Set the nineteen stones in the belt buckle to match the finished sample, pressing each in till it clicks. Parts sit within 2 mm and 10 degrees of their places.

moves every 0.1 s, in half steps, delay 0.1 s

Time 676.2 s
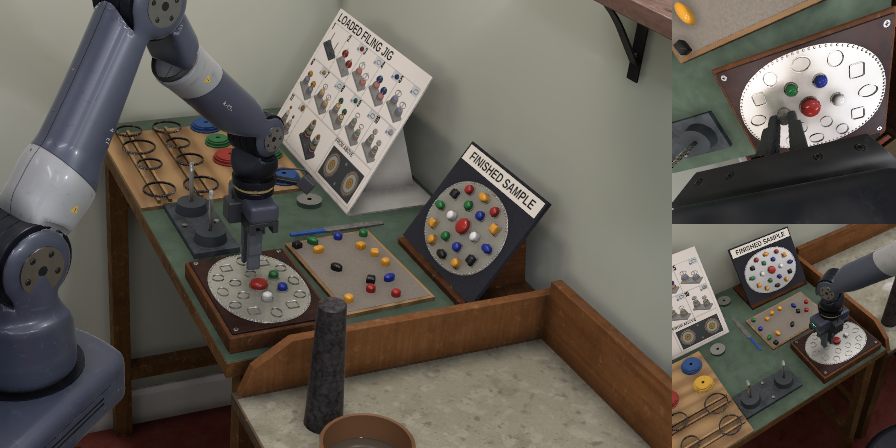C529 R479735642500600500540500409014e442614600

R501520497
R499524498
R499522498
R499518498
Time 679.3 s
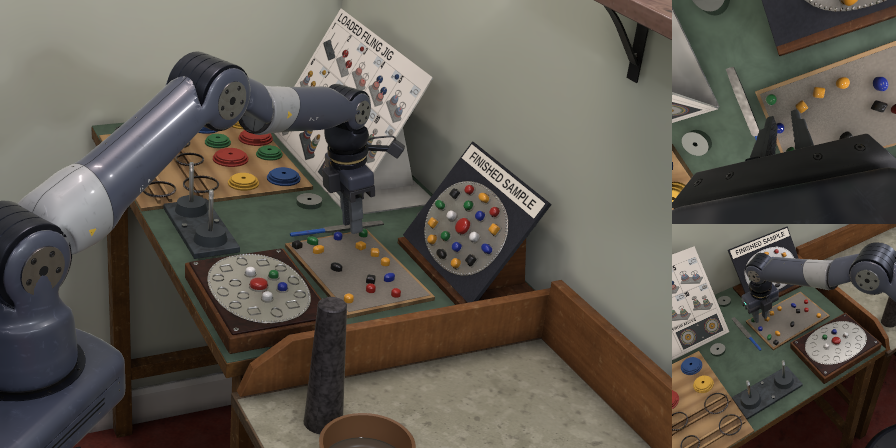C529 R523739690514599505540499408023e462655624

R520514521
R510506508
hold
hold
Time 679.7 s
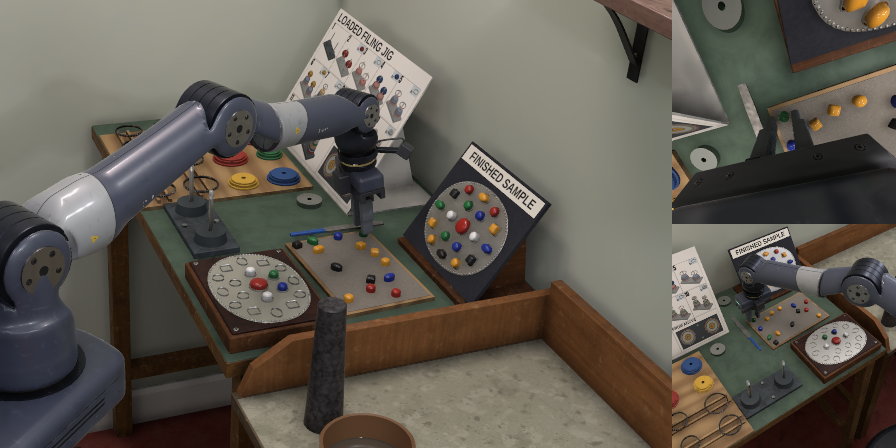C529 R527742694515599507540500408023e465666627

hold
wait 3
R499496498
hold
hold
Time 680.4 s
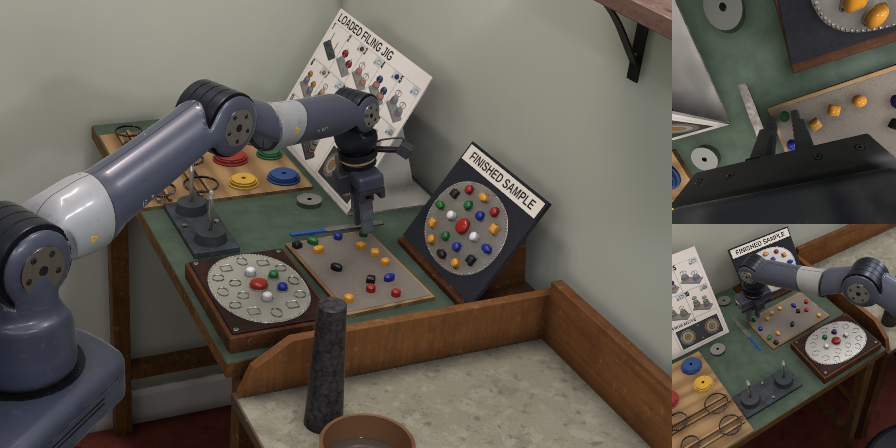C529 R527741694515599507540500408023e464666627

hold
R499510498
R499520498
R499518498
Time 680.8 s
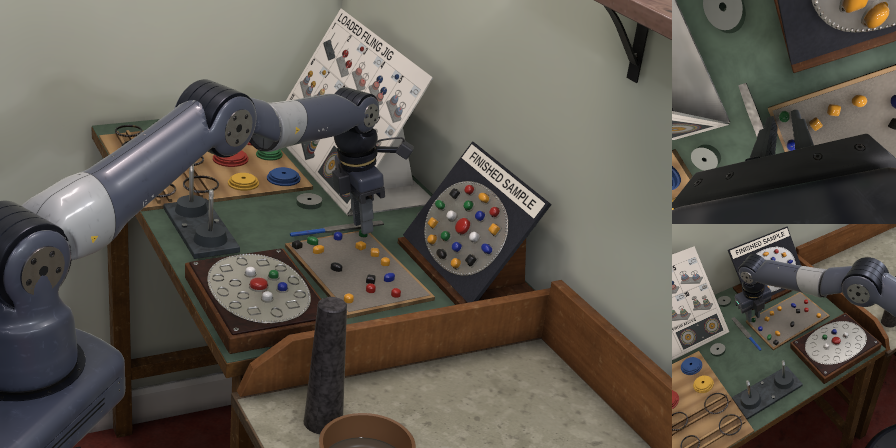C529 R527742694515599507540500408023e464666627

R501510497
hold
hold
R499500498500500500477
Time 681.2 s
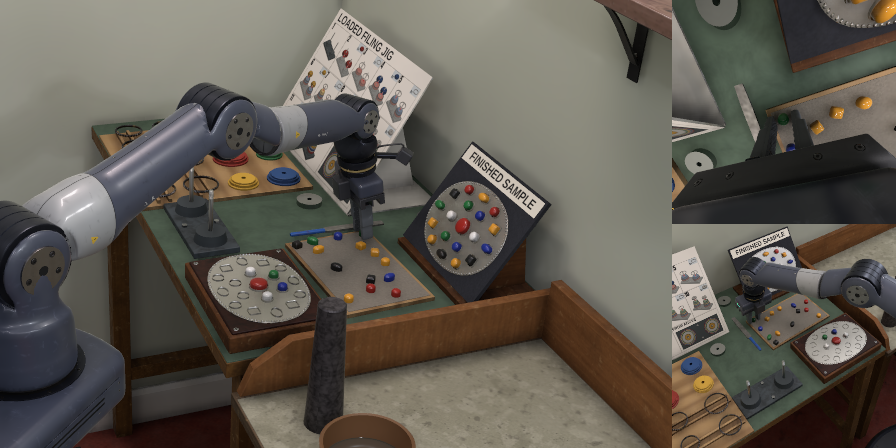C529 R527744694515599507540500408023e465667627

hold
hold
hold
R500498500
